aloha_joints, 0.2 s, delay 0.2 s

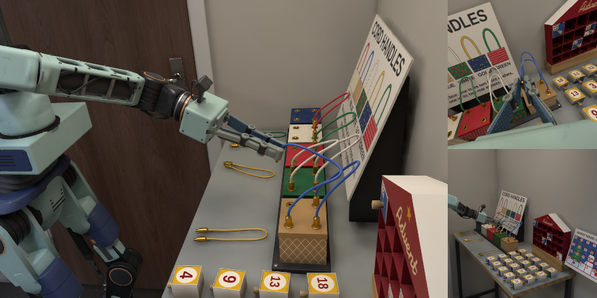R joints 68 71 72 128 18 -59 108, 649 -108 214, 90 -16 -40, -18 -98 -1, 10. Torso joints 415. Base. Camera 725 -816 584, -22 86 -45, 98 19 -11
[1.186, 1.246, 1.251, 2.231, 0.307, -1.032, 1.878, 0.07, 0.415, 0.000, 0.000, 0.000]

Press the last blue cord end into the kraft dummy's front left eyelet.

[1.298, 1.657, 1.051, 2.070, -0.566, -0.901, 2.036, 0.00, 0.414, 0.000, 0.000, 0.000]
